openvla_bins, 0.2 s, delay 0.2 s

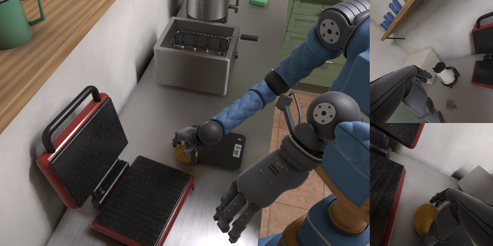R 3 106 1212, 0 68 73, -59 -59 55, 91, tips 16 -7 124, 29 101 125, 6 101 125, -13 40 64. L 117 149 601, 0 68 73, 87 -36 34, 96, tips 17 13 122, 29 -106 123, 6 -107 125, -18 -107 121. Camera 991, 0 -68 -73

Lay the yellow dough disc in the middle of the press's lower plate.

128 130 130 128 128 128 241 128 128 128 128 128 128 128 128 128 128 128 128 128 128 128 128 128 128 255 128 128 128 128 128 128 128 128 128 128 128 128
